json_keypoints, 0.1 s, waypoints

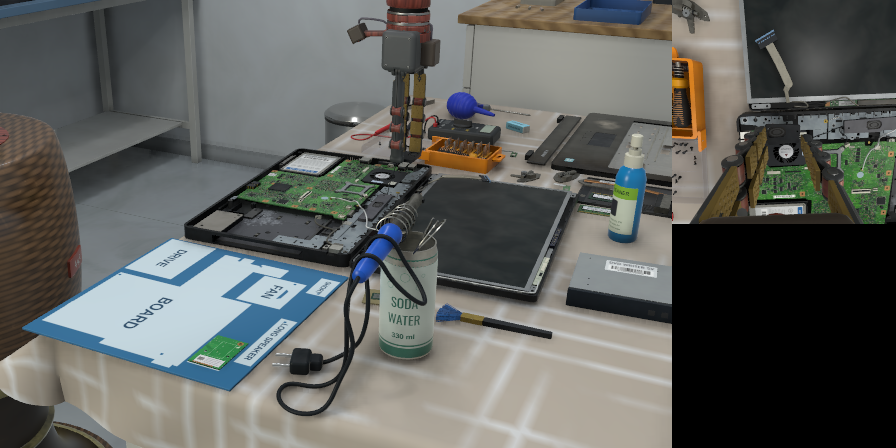R 692 122 71, 0 -1 -100, -39 -92 1, 42. Base. Camera 566 -1116 457, 2 92 -39, 100 -2 1
{"arm": {"points": [692.5, 123.6, 191.0, 704.0, 150.8, 70.6, 679.8, 93.7, 71.4]}, "base": [0.0, 0.0, 0.000]}

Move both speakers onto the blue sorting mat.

{"arm": {"points": [690.0, 119.1, 253.3, 701.5, 145.0, 133.1, 678.1, 91.4, 133.5]}, "base": [-0.3, -0.7, 0.000]}
